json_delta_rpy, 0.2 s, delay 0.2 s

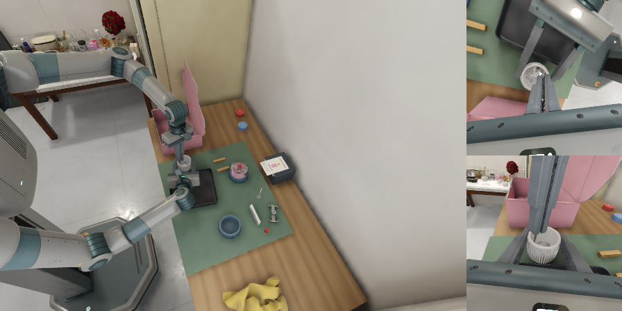R 575 124 52, 22 92 -34, 97 -23 0, 65. L 557 116 90, -9 -11 -99, -91 -39 12, 3. Base. Camera 488 -554 989, 27 54 -80, 92 -37 6

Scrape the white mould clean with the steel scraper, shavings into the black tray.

{"right": {"grip": 0.43}, "left": {"position": {"x": -0.6, "y": 3.5, "z": 15.7}, "rotation": {"roll": 0.3, "pitch": -0.1, "yaw": -1.6}, "grip": 0.00}}
